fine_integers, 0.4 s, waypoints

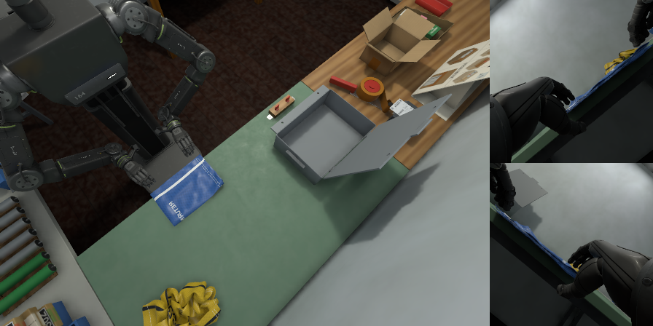R 347 -90 3, 77 14 -62, 61 10 78, 44, tips 13 11 104, 17 67 106, 3 68 105, -11 68 102, -23 70 92. L 348 96 2, 77 -14 -62, -61 10 -78, 44, tips 13 -11 105, 17 -68 105, 3 -67 105, -11 -69 102, -23 -70 92. Base. Camera 824 22 951, -26 23 -94, 67 74 -1
34690,-9033,262,15544,18521,9008,4372,1290,1110,10441,1737,6733,10554,296,6751,10506,-1065,6817,10209,-2288,7016,9200,34796,9642,245,-15552,18459,-8951,4423,1256,-1069,10486,1747,-6757,10537,316,-6748,10523,-1091,-6857,10212,-2319,-7013,9205,0,0,0

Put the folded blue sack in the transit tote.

41004,-9030,-158,15863,18901,8551,4366,1236,1021,10399,1732,6641,10553,299,6743,10503,-1060,6774,10202,-2285,7016,9200,41070,9733,-229,-15897,18855,-8522,4408,1223,-1042,10491,1746,-6832,10537,317,-6748,10524,-1093,-6849,10210,-2318,-6962,9202,-1,1,1
